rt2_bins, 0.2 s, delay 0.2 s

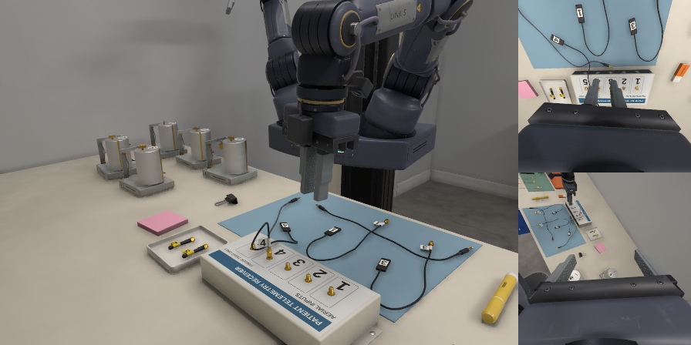R 388 -205 471, 68 43 -59, 71 -58 40, 110. L 639 272 144, 1 -7 -100, 30 95 -6, 21. Camera 1085 553 346, -72 -62 -32, -65 76 -4

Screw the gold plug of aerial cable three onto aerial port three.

0 128 128 128 128 128 128 0 107 141 126 134 152 162 207
